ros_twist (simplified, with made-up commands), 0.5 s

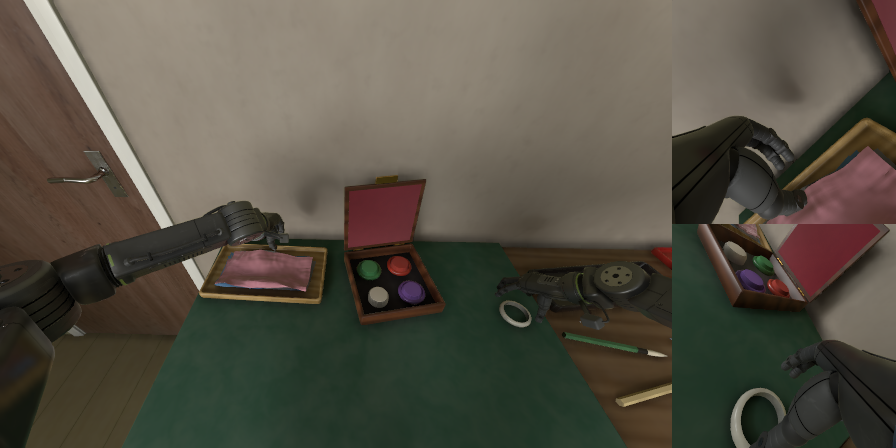R 477 -443 49, 2 2 -100, 77 64 2, 79, tips 13 -7 104, 20 85 105, 5 85 105, -8 34 56, -18 33 50. L 626 156 123, 14 -1 -99, -99 10 -14, 30, tips 13 -18 105, 20 -61 105, 5 -61 105, -8 -33 56, -18 -32 50. Base. Head 0 41. Camera 138 -2 606, 75 0 -66, 0 -100 0

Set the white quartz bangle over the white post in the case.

right_twist: {linear: {x: -0.001, y: -0.006, z: -0.014}, angular: {x: 0.00, y: 0.00, z: 0.00}}
right_gripper: {position: 0.078}
right_thumb: {thumb_x: 0.000, thumb_y: 0.000, thumb_z: 0.000}
right_index: {index_x: 0.000, index_y: 0.000, index_z: 0.000}
right_middle: {middle_x: 0.000, middle_y: 0.000, middle_z: 0.000}
right_ring: {ring_x: 0.000, ring_y: 0.000, ring_z: 0.000}
right_little: {little_x: 0.000, little_y: 0.000, little_z: 0.000}
left_twist: {linear: {x: 0.000, y: 0.000, z: 0.000}, angular: {x: 0.00, y: 0.00, z: 0.00}}
left_gripper: {position: 0.030}
left_thumb: {thumb_x: 0.000, thumb_y: 0.000, thumb_z: 0.000}
left_index: {index_x: 0.000, index_y: 0.000, index_z: 0.000}
left_middle: {middle_x: 0.000, middle_y: 0.000, middle_z: 0.000}
left_ring: {ring_x: 0.000, ring_y: 0.000, ring_z: 0.000}
left_little: {little_x: 0.000, little_y: 0.000, little_z: 0.000}
cmd_vel: {linear: {x: 0.000, y: 0.000}, angular: {z: 0.000}}
head: {pan: 0.00, tilt: 0.00}
